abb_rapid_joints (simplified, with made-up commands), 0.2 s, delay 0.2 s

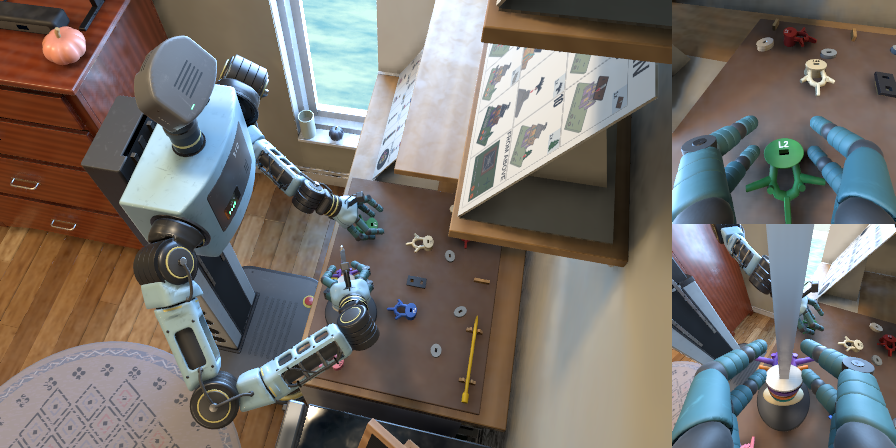R joints 37 49 -46 107 110 -80 17, 369 -77 994, -34 74 -59, 91 42 1, 34, tips 19 -25 131, 19 25 131, -19 27 131, -19 -27 131. L joints -29 17 -29 120 -42 -56 151, 379 176 805, 74 18 -65, 23 -97 0, 53, tips 19 35 131, 19 -35 131, -19 -35 131, -19 35 131. Torso joints 753. Base. Camera 589 -631 2257, -19 47 -87, 97 24 -8
T_ROB_R: MoveAbsJ [37.0,48.8,-46.4,107.2,110.3,-79.8,16.9], v10, fine, tool0;
T_ROB_R: g_MoveTo 33.6;
T_ROB_R: Set_thumb [19.0,-24.9,131.1];
T_ROB_R: Set_index [18.6,24.9,131.3];
T_ROB_R: Set_middle [-18.6,26.5,131.4];
T_ROB_R: Set_ring [-18.6,-26.6,131.4];
T_ROB_L: MoveAbsJ [-29.1,16.9,-28.8,119.6,-42.5,-55.6,151.2], v10, fine, tool0;
T_ROB_L: g_MoveTo 53.2;
T_ROB_L: Set_thumb [18.6,34.8,131.2];
T_ROB_L: Set_index [18.6,-34.7,130.7];
T_ROB_L: Set_middle [-18.6,-35.3,131.4];
T_ROB_L: Set_ring [-18.6,34.9,131.0];
Set_torso [753.0];
Set_base [0.0,0.0,0.0];

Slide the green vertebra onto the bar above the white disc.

T_ROB_R: g_MoveTo 57.3;
T_ROB_R: Set_thumb [19.0,-36.9,131.1];
T_ROB_R: Set_index [18.6,36.9,131.3];
T_ROB_R: Set_middle [-18.6,0.5,120.4];
T_ROB_R: Set_ring [-18.6,-0.6,120.4];
T_ROB_L: MoveAbsJ [-29.0,17.0,-28.8,119.6,-42.2,-55.7,151.1], v10, fine, tool0;
T_ROB_L: g_MoveTo 43.6;
T_ROB_L: Set_thumb [18.6,29.0,130.3];
T_ROB_L: Set_index [18.6,-26.1,129.7];
T_ROB_L: Set_middle [-18.6,-26.7,130.4];
T_ROB_L: Set_ring [-18.6,26.4,130.1];
Set_base [0.0,-0.1,0.0];
